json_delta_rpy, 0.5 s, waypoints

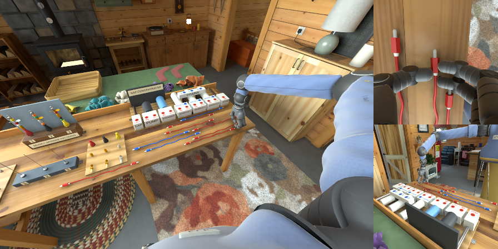R 729 -587 12, 2 -19 -98, -100 -8 -1, 7, tips 0 -16 158, 15 13 160, -15 13 160. Base. Head -16 46. Camera 120 -17 765, 67 -19 -71, -28 -96 0

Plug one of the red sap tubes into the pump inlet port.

{"arm": {"position": {"x": -3.4, "y": 20.1, "z": 65.4}, "rotation": {"roll": 15.2, "pitch": -9.3, "yaw": -0.6}, "grip": 0.00, "thumb": {"thumb_x": 0.0, "thumb_y": 5.3, "thumb_z": -2.9}, "index": {"index_x": 0.0, "index_y": -5.6, "index_z": -2.2}, "middle": {"middle_x": 0.0, "middle_y": -4.1, "middle_z": -2.1}}, "base": {"forward": 0.2, "left": 0.0, "turn_left": 0.0}}
